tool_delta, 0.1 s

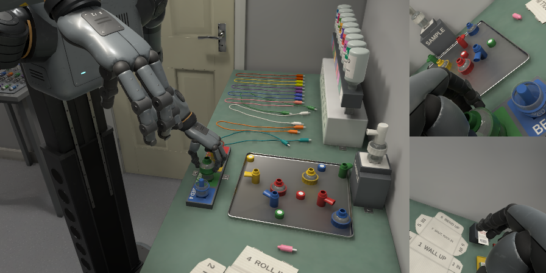R -100 223 422, 0 100 0, 79 0 -61, 96, tips 17 -13 122, 29 106 123, 6 107 125, -18 107 121. L -18 658 880, 0 100 1, -96 0 27, 40, tips 17 -18 123, 26 -74 125, 6 -75 124, -13 -41 61. Base. Camera 729, -2 53 85, 100 4 0

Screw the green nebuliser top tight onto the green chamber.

R502500500500500500500 L499499500500500555485t502476495i499513497m500513496r500500499 B500500500
